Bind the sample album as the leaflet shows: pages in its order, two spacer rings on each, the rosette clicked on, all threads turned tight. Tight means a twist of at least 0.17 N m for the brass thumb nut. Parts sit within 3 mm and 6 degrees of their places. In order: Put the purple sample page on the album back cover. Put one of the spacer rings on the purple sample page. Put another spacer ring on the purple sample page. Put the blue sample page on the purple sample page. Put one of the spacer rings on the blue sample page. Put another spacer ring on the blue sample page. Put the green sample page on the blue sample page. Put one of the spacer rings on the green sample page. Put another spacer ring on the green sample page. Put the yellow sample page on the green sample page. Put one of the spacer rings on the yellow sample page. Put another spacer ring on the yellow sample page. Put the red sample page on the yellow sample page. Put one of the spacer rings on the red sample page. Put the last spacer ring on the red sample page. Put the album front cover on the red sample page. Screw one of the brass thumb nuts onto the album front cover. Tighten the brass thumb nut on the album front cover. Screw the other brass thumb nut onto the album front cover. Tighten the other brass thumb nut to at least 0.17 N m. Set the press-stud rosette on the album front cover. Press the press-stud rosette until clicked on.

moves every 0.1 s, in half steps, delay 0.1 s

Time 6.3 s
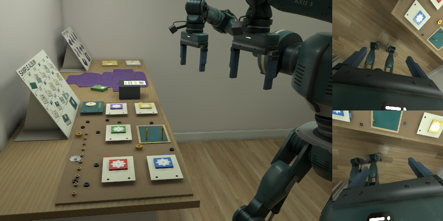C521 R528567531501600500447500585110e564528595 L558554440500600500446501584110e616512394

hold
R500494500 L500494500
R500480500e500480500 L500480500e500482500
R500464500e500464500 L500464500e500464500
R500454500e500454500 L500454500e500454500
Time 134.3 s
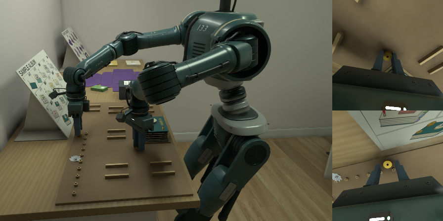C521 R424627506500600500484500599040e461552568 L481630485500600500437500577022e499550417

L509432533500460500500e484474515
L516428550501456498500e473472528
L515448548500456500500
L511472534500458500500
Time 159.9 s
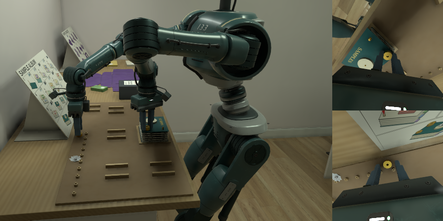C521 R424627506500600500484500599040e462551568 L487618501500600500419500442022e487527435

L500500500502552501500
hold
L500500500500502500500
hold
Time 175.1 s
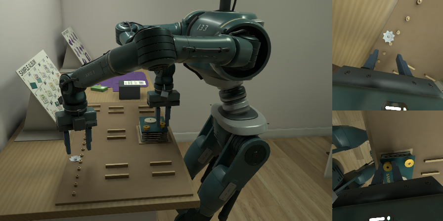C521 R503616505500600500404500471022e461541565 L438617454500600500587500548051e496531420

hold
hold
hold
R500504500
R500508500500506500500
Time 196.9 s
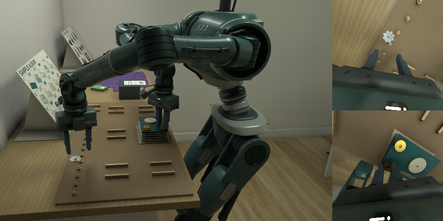C521 R503618505500600500437500578022e461543565 L438617454500600500587500548051e496530420

R502500501500616500500
R500500500498614499500
R500500500498614499500
R500500500498614499500
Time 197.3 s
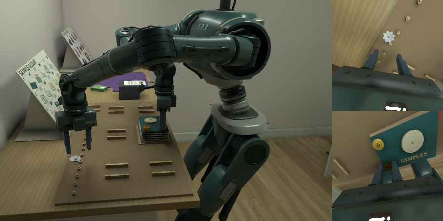C521 R503618505500600500505500600022e461547566 L438617454500600500587500548051e496530420

R500502500498614499500
R500502500498614499500
R500502500500614500500
R500502500500614500500
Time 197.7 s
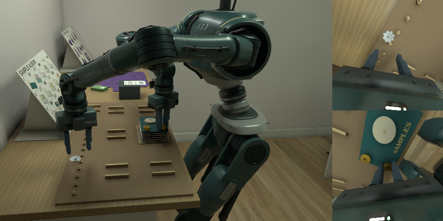C521 R503618505500600500577500563022e462552568 L438617454500600500587500548051e496530420

R498502499500616500500
R498502499500616500500e504526506
R498502499500614500500
R498502499500614500500
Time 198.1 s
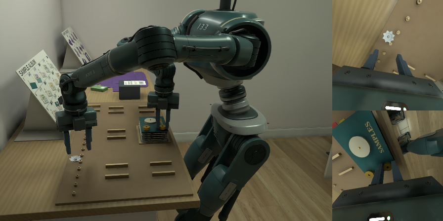C521 R503618505500600500597500474022e463559569 L438617454500600500587500548051e496531420

R497502501500614500500
R497502501500614500500
R497502501500614500500
R497502501500616500500
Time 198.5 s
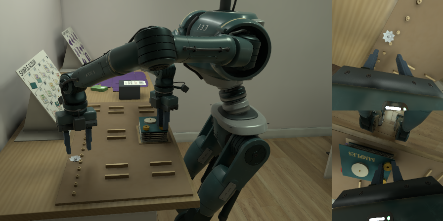C521 R503618505500600500555500417022e465565570 L438617454500600500587500548051e496531420

R497504501500616500500
R497504503500612500500
R497504503500602500500
R499504504502586501511
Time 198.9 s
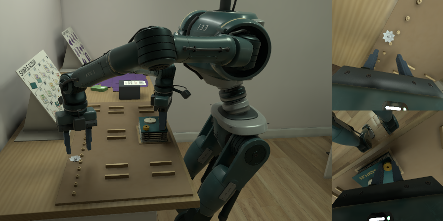C521 R503618504500600500476500403022e468572571 L438617454500600500587500548051e496531420

R499504504502552501500
hold
R500500500500504500500
R500500500500500500500
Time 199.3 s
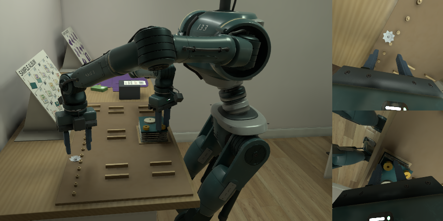C521 R503618505500600500439500421033e470576572 L438617454500600500587500548051e496531420

hold
hold
R500500500500466500500
R500498500500428500500
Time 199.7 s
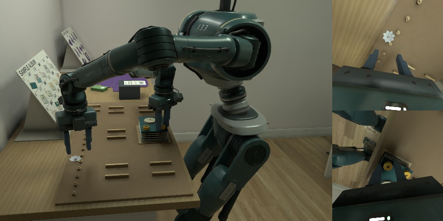C521 R503618505500600500441500420033e470576572 L438617454500600500587500548051e496531420

R501498498500404500500
R501500498500394500500
R498500499500388500500
R500500500500386500500
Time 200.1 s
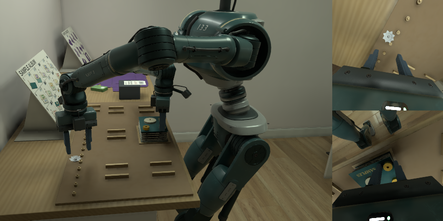C521 R503618505500600500508500400033e467570571 L438617454500600500587500548051e496531420

R501498498498386499500
R501498498498386499500
R500500500500386500500
R500500500500386500500
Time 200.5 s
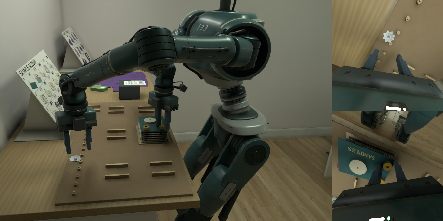C521 R503618505500600500579500439033e464563570 L438617454500600500587500548051e496531420

R500500500500386500500
R500498500500386500500
R500500500500386500500
R498500499500386500500
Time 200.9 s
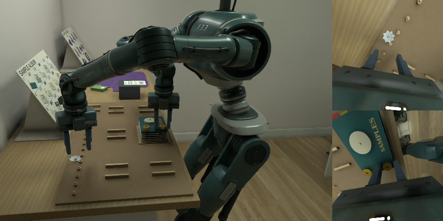C521 R503618505500600500598500518033e462556569 L438617454500600500587500548051e496531420

R500500500500386500500
R501498498500386500500
R500500500500386500500
R500500500500386500500
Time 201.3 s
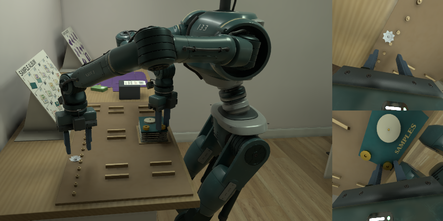C521 R503618505500600500553500585033e462551567 L438617454500600500587500548051e496531420

R500500500500386500500
R501500498500386500500
R501498498500386500500
R500498500499386502500
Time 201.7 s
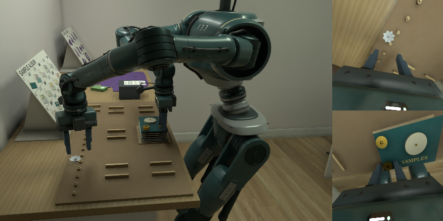C521 R503618505500600500472500596033e461546566 L438617454500600500587500548051e496531420

R500500500499386502500
R500500500500386500500
R500500500500386500500
R500500500500388500500
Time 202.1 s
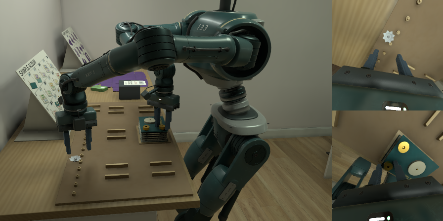C521 R503618505500600500410500544033e461541564 L438617454500600500587500548051e496531420

R500500500499398502500
R500500500499414502482
R500500500502448501500
hold
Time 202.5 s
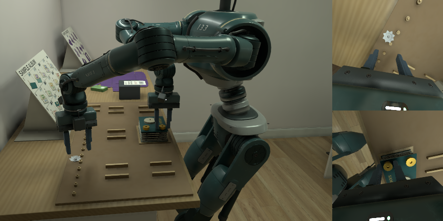C521 R503618505500600500403500475023e461538563 L438617454500600500587500548051e496531420

R500500500500498500500
hold
R500500500500500500492
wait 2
R500500500500534500500
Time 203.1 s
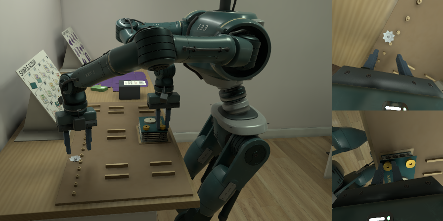C521 R503618505500600500403500474022e461538563 L438617454500600500587500548051e496531420

R500500500500572500500
R500500500500596500500
R500500500500606500500
R500500500498612499500e500514506
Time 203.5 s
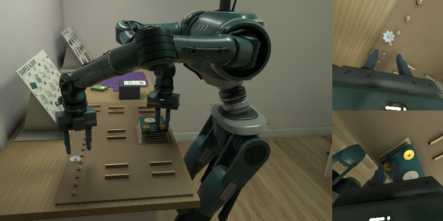C521 R503618505500600500404500527022e461540564 L438617454500600500587500548051e496531420

R500500500498612499500
R500502500501612498500
R500500500501612498500
R500500500498614499500
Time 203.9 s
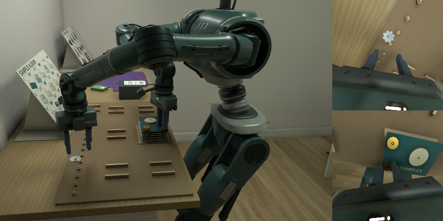C521 R503618505500600501453499588022e461543565 L438617454500600500587500548051e496530420

R502500501498614499500e500518506
R502502501498614499500
R500502500498612499500
R501502498498612499500
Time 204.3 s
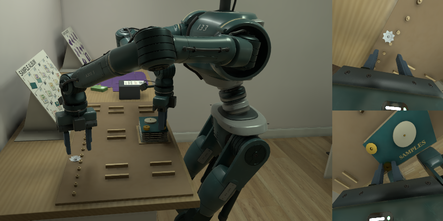C521 R503618505500600501534500594022e461547566 L438618454500600500587500548051e496531420

R501502498498612499500
R501502498498614499500
R500502500498614499500
R500502500500612500500
